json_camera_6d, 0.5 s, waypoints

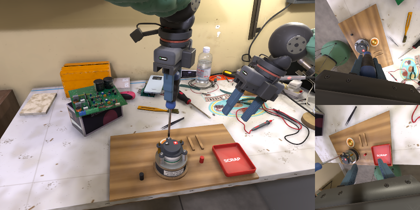R 215 22 575, -42 79 44, 89 27 37, 60. L 35 -32 520, -1 83 56, 45 -50 75, 29. Camera 1261, 1 -83 -56
{"right": {"position": [0.215, 0.022, 0.575], "rotation": [-0.173, -0.551, 0.817, 0.890, 0.268, 0.369], "gripper": 0.060}, "left": {"position": [0.035, -0.032, 0.520], "rotation": [-0.895, -0.257, 0.366, 0.447, -0.495, 0.745], "gripper": 0.029}}

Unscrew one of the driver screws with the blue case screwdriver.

{"right": {"position": [0.215, 0.023, 0.575], "rotation": [-0.173, -0.551, 0.817, 0.890, 0.269, 0.369], "gripper": 0.060}, "left": {"position": [0.035, -0.030, 0.519], "rotation": [0.081, -0.550, 0.831, 0.997, 0.054, -0.062], "gripper": 0.000}}
